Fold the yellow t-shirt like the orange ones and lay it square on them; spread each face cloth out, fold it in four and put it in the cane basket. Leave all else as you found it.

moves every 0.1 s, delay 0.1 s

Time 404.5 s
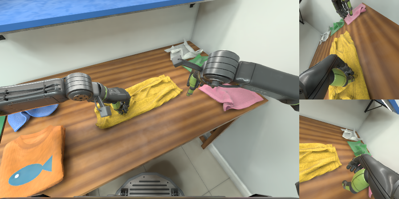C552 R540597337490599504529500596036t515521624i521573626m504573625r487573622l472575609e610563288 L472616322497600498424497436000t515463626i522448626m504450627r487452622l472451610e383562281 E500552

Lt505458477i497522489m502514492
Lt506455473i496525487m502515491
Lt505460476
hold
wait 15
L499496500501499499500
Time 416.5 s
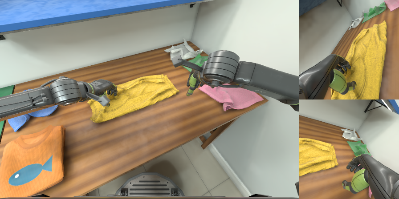C552 R540597337490599504529500596036t515521624i521573626m504573625r487573622l472575609e610563288 L456613336505599513466514407042t515480624i520423624m504422624r488427621l472426609e377565272 E500552

Li500502501m500502501
Li500503501m501504501
Li500504501m501504501
Li500503501m501504501
Li500503501m500503501
Lm500503500
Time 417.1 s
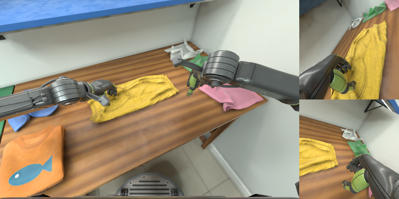C552 R540597337490599504529500596036t515521624i521573626m504573625r487573622l472575609e610563288 L456613336505599513466514407037t515479624i521427626m504427626r488427621l472425609e377565272 E500552

Li500502500
hold
Lm500502500
hold
hold
Li500499500m500500499
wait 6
Li500499500
Lm500499500
hold
hold
hold
R494498497500501500500 L500494498500501501500m500501500
R487497495500502501500 L500489498500503501500
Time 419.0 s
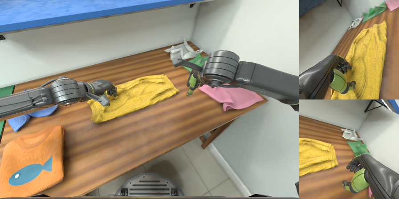C552 R540597337490599503529500596036t515521624i521573626m504573625r487573622l472575609e610563288 L456613336505599513466514407037t515479624i521427625m504427625r488427621l472425609e377565272 E500552

R479496493500502501500 L500484498500505500500
R473496492500503502500 L500481498500506500500
R470497491500503502500e477492520 L499483499500508500500i499500500
R471498491501503502500e477481519 L497487499500509500500
R471498491501503502500e477477518 L491490500500510499500m500501501
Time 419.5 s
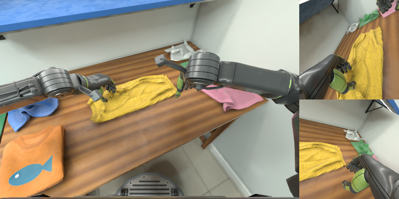C552 R527596333487599504534500594036t515521624i521573626m504573625r487573622l472575609e601562296 L456605336506599512455513412036t515479624i521427625m504428625r488427621l472425609e375561270 E500552

R472499491500503502500e474477517 L483492501500511498500
R473499492500503501500e473480515 L474493503501512498500i500500499e488489476
R474499492501503501500e473483514 L468494504501514497500e489490475
R473498492501503502500e472482512 L465494505501514497500
R473501492500502502500e471483510 L466497504501514497500m501499499
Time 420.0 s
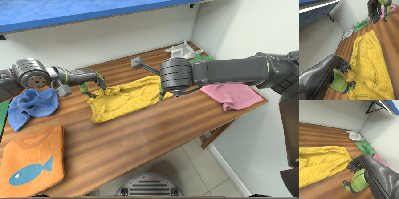C552 R510596329485599507540500592036t515521624i521573626m504573625r487573622l472575609e584549306 L441601338513599511435517425036t515479624i521427625m504428626r488427621l472425609e370556258 E500552

R473499493500502502500e471481509 L469496503501515497500i500501501
R473499493501503502500e468477507 L474497501500515497500
R472500494501502502500e466478505 L479498500500514497500
R472502495501502502500 L483501498500514497500i500501500
R474500496 L487499499500513497500
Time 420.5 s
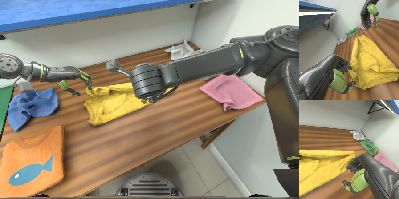C552 R496596326482598509544500590036t515521624i521573626m504573625r487573622l472575609e570540309 L429601339521598507421521443037t515479624i521427626m504428625r488427621l472425609e369556254 E500552

R478501497500501501500 L490501499500511498500
R483501497500501501500 L493501499500508499500
R488500498501501501500 L496501498499505499500
R495499498 Lm499500500
R499499499500500501500 L500499499500501500500
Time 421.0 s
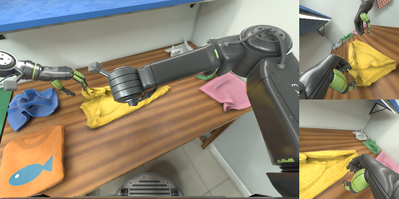C552 R486597325481598510546500589036t515521624i521573626m504573625r487573622l472575609e559540311 L424602338526597503414524456036t515479624i521428626m504428625r488427621l472425609e370558257 E500552

hold
hold
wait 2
Lm501500500
R503499499 L503499498500500501500
R507499499500499499500 L507499496500499502500
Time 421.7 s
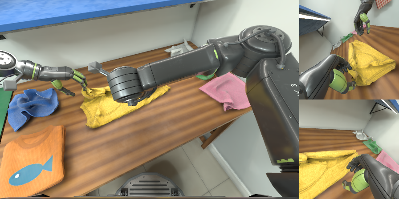C552 R486597325480598510546501589036t515521624i521573626m504573625r487573622l472575609e558540311 L424602338525597503413524456036t515479624i521428626m504428625r488427621l472425609e370558257 E500552

R513498499 L512500495500498502500
R518497499500498499500 L517502493500498503500
R522496500499497498500 L520504492500498504500
R523497501499497498500 L521504492500497505500
R522497502500497498500 L520504492499497505500i500501499
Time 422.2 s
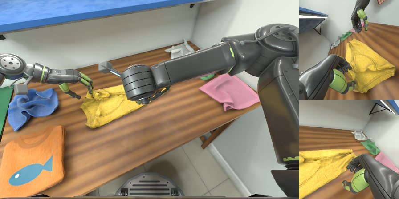C552 R494596325482598508542500591036t515521624i521573626m504573625r487573622l472575609e566539310 L431604335520598503414519453036t515479624i521428626m504428625r488427621l472425609e370558257 E500552

R521498503500497498500 L518504493499498504500
R521498504499497499500 L517505493499498504500
R521499504499497499500 L516505493500498504500m500500501
R522499505500497499500 L516505494500498504500
R522499505500497499500 L515505494499498505500i499500501
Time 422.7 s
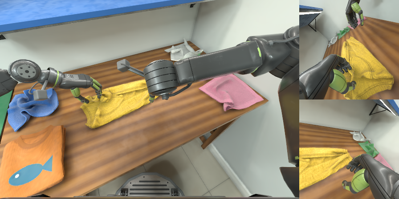C552 R505596327485599506537500593036t515521624i521573626m504573625r487573622l472575609e578538307 L440607332511599503415511449036t515479624i521428625m504428626r488427621l472425609e370558258 E500552

R522499505500497499500 L514506494499498505500
R521499505500497499500 L513506494499499505500i500499501e503496509
R520499506500497499500 L512506494499499504500e503497508
R518499506500497499500 L510505496500498504500m500500499
R516498505500498499500 L509505496500499503500
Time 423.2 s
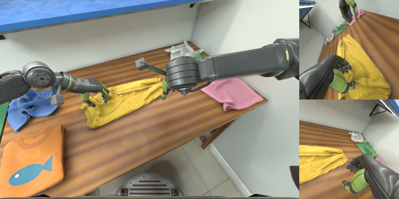C552 R516596331486599505532500595036t515521624i521573626m504573625r487573622l472575609e590539302 L446611329503600501416503446036t515479624i521428626m504428626r488427621l472425609e372558263 E500552

R512499504 L506503497499500502500
R508499502500499500500 L503502498499500502500
L502500499i500500499
hold
hold
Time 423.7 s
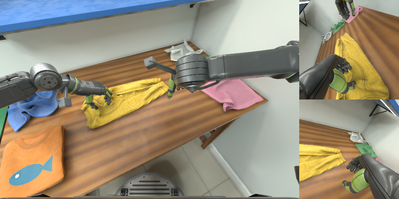C552 R520596333487599504529500596036t515521624i521573626m504573625r487573622l472575609e596539299 L448613328499600500416499446036t515479624i521428625m504428625r488427621l472425609e373558265 E500552

hold
Li500487500r500487500l501493500
Li500483500r500483501
Li500485500r500484500l500494500
Li500491500r500490500
Li500495500
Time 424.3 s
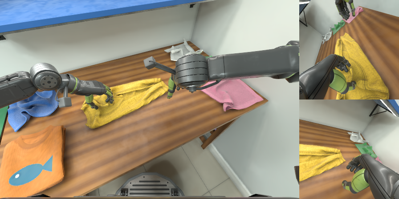C552 R520596333487599505530500596036t515521624i521573626m504573625r487573622l472575609e596539299 L448613328499600500416499446044t515479624i521412625m504428625r488411622l473418609e373558265 E500552

Li500496500
Li500496500
hold
Li500497500
Li500497500
Li500497500
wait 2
L501497499
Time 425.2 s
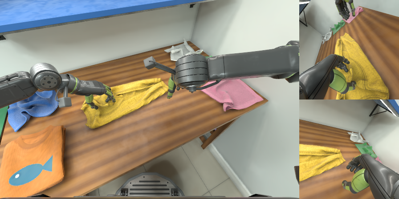C552 R520596333487599505530500596036t515521624i521573626m504573625r487573622l472575609e596539299 L448613328499600500416499446049t515479624i521402625m504428625r488407622l472418609e373558265 E500552

L501495499
L500491499
L500489499
L501489498
L501490498
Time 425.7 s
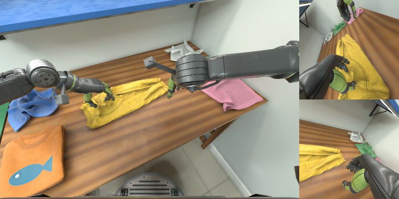C552 R520596333487599505530500596036t515521624i521573626m504573625r487573622l472575609e596539299 L448609328499600500416499446049t515479624i521402625m504428625r488407622l472418609e373557265 E500552

L501490499
L501491500
L501493500
L500495499
L500497499
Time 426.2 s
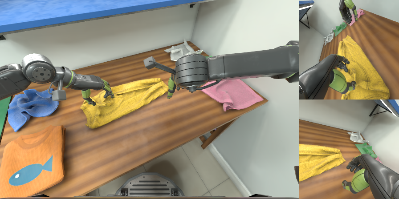C552 R520596333487599505530500596036t515521624i521573626m504573625r487573622l472575609e596539299 L448605328499600500416499446049t515479624i521402625m504428625r488407622l472418609e373556265 E500552

L501498499
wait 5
L501499499
hold
hold
R501499506500497499500t500505499i500497499r500496500l500496500 L504499500500496500500t500498500i500513500m500502500r500511500l500505500
R501499514500494499500t501518496i500491498m500496499 L506499502500491500500
R502500521500491499500t501506499i500497500m500499500 L509499504500487501500t500498500i500512500r500511499l500505500
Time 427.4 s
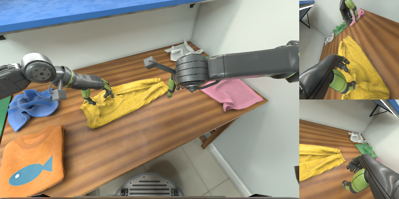C552 R520596334487599504528499596035t515522624i521572625m504573625r487572622l472574609e596539299 L449605328499600500417499444047t515479624i521405625m504428625r488409622l472419609e373556266 E500552

R501501526499489498500t502517495i499491498m500495499 L511499505499484501500i500512500r500511499l500505500
R500501528500487498500t500498501i500501500m500500501 L511499505499484501500i500512500r500512500
R497501527500487498500t501510497i500494498m500496499 L510499505500485501500i500512500r500505500
R496502525500487498500t499488504i500505502m500500501 L508499504500488500500t500496499i499500500m500501500r500504500
R493503524500487498500t499489503 L506499502500491500500t501484496i499504499m500504499
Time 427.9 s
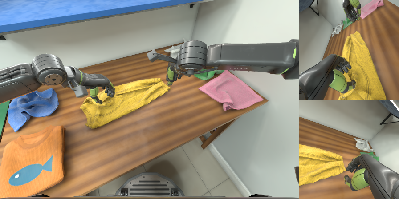C552 R520597347490600501507500600016t516536622i521564624m504569625r487569622l472571609e597540299 L454605331498600498436497424034t515477624i521426625m504430625r488427622l472426609e375557271 E500552

R492504524501488498500 L503499500500495500500t500497500i500503500m500501500
R490504523501488497500 L502499500500498500500t501492498i500509499m500502499
R489506521500487497500 Lt499510502i500501501m500498501
R487508520500487498500 Li500499500
R486510519500488498500
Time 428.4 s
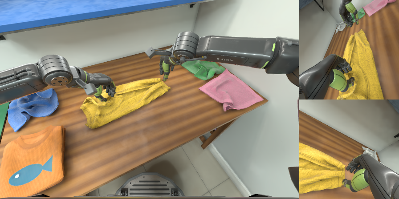C552 R515600361495600498483501599028t515525624i521568626m504569625r487569622l472571609e591543302 L455605332498600498443497418021t515468623i521432625m504432624r488429621l472426609e377557273 E500552

R485512518500488498500 Lm500499500
R485512516500489498500
R486511513500490498500
R489508509500492498500
R493505505501495499500
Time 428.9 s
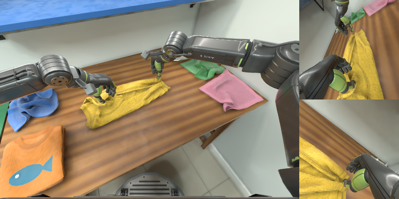C552 R507607370500600496462503592028t515525625i521568626m504569625r487569622l472571609e581547307 L455605332498600498443497418032t514477624i521430625m504430625r488429621l472426609e377557273 E500552

R497502502501498500500
hold
hold
L501499499
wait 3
R502498499
hold
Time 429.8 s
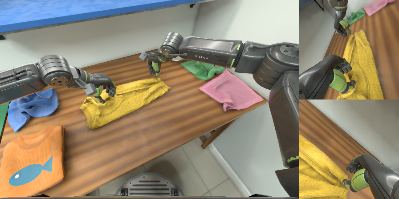C552 R505608372501600497458503591028t515525625i521568626m504569625r487569622l472571609e578548308 L455605332498600498443497418032t514477624i521430625m504430625r488429621l472426609e377557273 E500552

hold
hold
R500502499 L501502499
R500504499 L501505499
R500507499 L500508499
R500508499 L500510499
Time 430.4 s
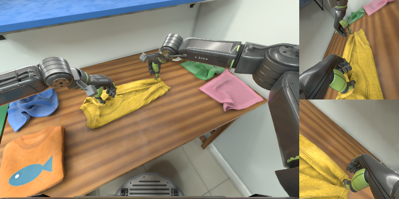C552 R505610372502600497458503591028t515525625i521568626m504569625r487569622l472571609e578549308 L455607332498600498443497418032t514477624i521430625m504430625r488429621l472426609e377558273 E500552

R500509499 L500512499e500502500
R500509499 L500512499e501500501
R500509499 L500510499e502503501
R500507499 L500508499
R501505499 L501506499
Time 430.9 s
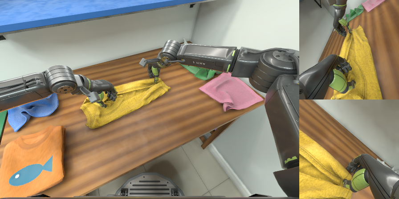C552 R505616372501600497458503591028t515525625i521568626m504569625r487569622l472571609e577552308 L455614332498600498443497418032t514477624i521430625m504430625r488429621l472426609e377560272 E500552

R501504499 L501504499
L501501500
hold
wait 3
Rt500506500i500494500m500495500r500495500l500495500 Lt501495500i500504500m500505500r500505500l500505500
hold
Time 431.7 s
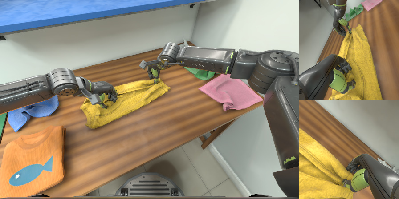C552 R505617372501600497458503591028t515525625i521568626m504569625r487569622l472571609e577553308 L455616332498600498443497418032t514477624i521430625m504430625r488429621l472427609e377560273 E500552

Rt500506500i500494500m500495500r500495500l500495500 Lt500495500i500504500m500505500r500505500l501505500
Rt500505500i500494500m500494500r500495500l500495500 Lt500496500i500504500m500505500r500505500l501505500
Rt500505500i500494500r500495500l500495500 Lt500496500i500504500m500505500r500505500l500505500
Rt500505500i500493500m500494500r500495500l500495500 Lt500496500i500504500m500505500r500505500l500505500
Rt500505500i500493500m500494500r500495500l501495500 Lt500496500i500504500m500505500r500505500l500505500
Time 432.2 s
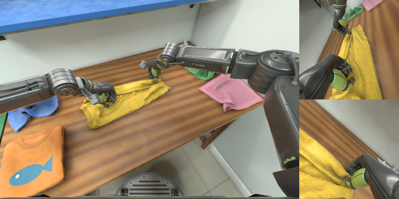C552 R505617372501600497458503591010t515534625i521558626m504560626r487560622l472562609e577553308 L455615332498600498443497418017t515469624i521436625m504439625r488438622l472435609e377560273 E500552

Rt500505500i500493500m500494500r500495500l501495500 Lt500496500i500504500m500505500r500505500l500505500
Rt500506500i500492499m500494500r500495500l500495500 Lt500496500i500504500m500505500r500505500l500505500
Rt500507499i500492498m500494499r500495500l500496500 Lt500495500i500504500m500505500r500505500l500505500
Rt500509499m500493499r500495500l500496500 Lt500495500i500504500m500505500r500505500l500506500
Rt500509497m500497498r500494500l500493500 Lt500495500i500504500m500506500r500505500l500506500
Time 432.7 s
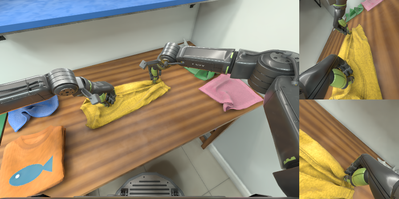C552 R505617372501600497458503591001t515536626i521552626m504552626r487552622l472555609e577553308 L455615332498600498443497418004t515463625i521442625m504446626r488445622l472443609e377560273 E500552

Rt502526490i498486494m501494496 Lt500495500i500505500m500506500r500505500l500506500
Rt504540479i497477489m501490494 Lt500495500i500505500m500505499r500506500l500505500
Rt506546474i498473486m501488493 Lt500493500i500505500
Lt500492499i500505499
Ri497473486 Lt500491498i500503499m500504498
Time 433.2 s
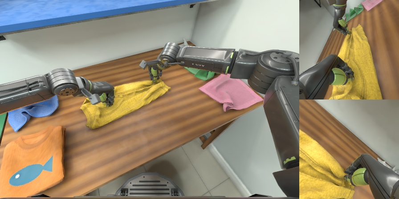C552 R505617372501600497458503591000t515539625i521553626m503550625r487547622l472549609e577553308 L455615332498600498443497418000t516460626i521448626m504449627r487453622l472451609e377560273 E500552

Rm502489494 Lt501475490i499513495m501509496
Lt504461480i498521490m502513493
Lt505455474i497525487m502516491
Li496526487m503514492
Lt506461477
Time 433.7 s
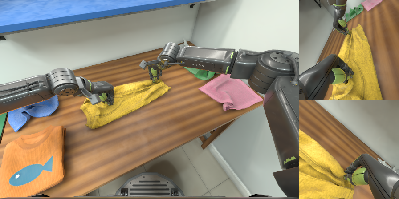C552 R505617372501600497458503591000t517540625i522553626m507551625r487547622l472549609e577553308 L455615332498600498443497418000t515452624i522447626m503452626r488453622l472451609e377560273 E500552

hold
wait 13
R500497499 L500495499502499499500
R500495500 L499490500504498498500
R500493501501500500500 L498485501506497496500
R500491502502500501500 L497481503508497495500
